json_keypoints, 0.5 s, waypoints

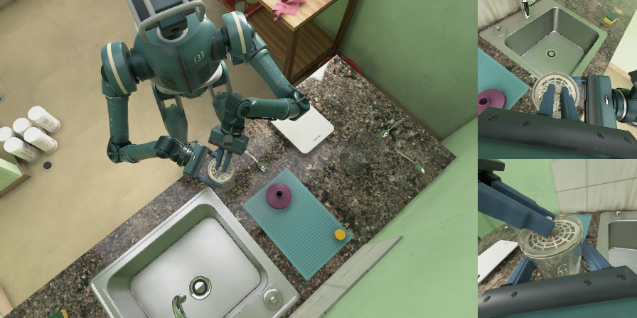R 495 32 1054, 59 76 -27, 79 -61 -1, 78. L 492 35 1113, 55 -45 -70, -64 -77 0, 13. Base. Camera 819 43 2074, -33 5 -94, 27 96 -4
{"right": {"points": [424.3, -59.2, 1086.2, 456.3, 62.3, 1054.1, 533.6, 2.3, 1053.5]}, "left": {"points": [426.0, 89.5, 1198.0, 481.2, 22.6, 1113.5, 502.1, 47.9, 1113.5]}, "base": [0.0, 0.0, 0.000]}

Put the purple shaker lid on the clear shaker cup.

{"right": {"points": [424.1, -59.1, 1086.4, 461.4, 58.2, 1054.4, 528.1, 6.5, 1053.8]}, "left": {"points": [426.2, 89.4, 1194.6, 477.3, 17.7, 1110.0, 506.2, 52.6, 1110.0]}, "base": [0.0, -0.1, 0.000]}
